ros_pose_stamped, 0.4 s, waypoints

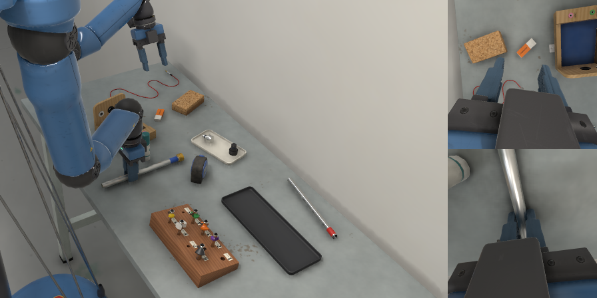R 335 64 813, 0 0 -100, 8 -100 0, 15. L 538 346 988, 9 -32 -94, -99 0 -10, 54. Base. Camera -126 -1178 1945, 42 67 -61, 87 -49 6
right_pose: {position: {x: 0.3349, y: 0.0641, z: 0.8133}, orientation: {x: -0.999, y: -0.039, z: 0.002, w: 0.001}}
right_gripper: {position: 0.0151}
left_pose: {position: {x: 0.5379, y: 0.3463, z: 0.9881}, orientation: {x: 0.689, y: -0.704, z: 0.151, w: 0.081}}
left_gripper: {position: 0.0540}
base: {forward: 0.0000, left: 0.0000, turn_left: 0.000}

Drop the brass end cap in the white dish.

right_pose: {position: {x: 0.3533, y: 0.0458, z: 0.9043}, orientation: {x: -0.997, y: -0.072, z: 0.000, w: 0.003}}
right_gripper: {position: 0.0005}
left_pose: {position: {x: 0.5376, y: 0.3043, z: 0.9883}, orientation: {x: 0.689, y: -0.704, z: 0.151, w: 0.081}}
base: {forward: 0.0001, left: 0.0002, turn_left: 0.000}
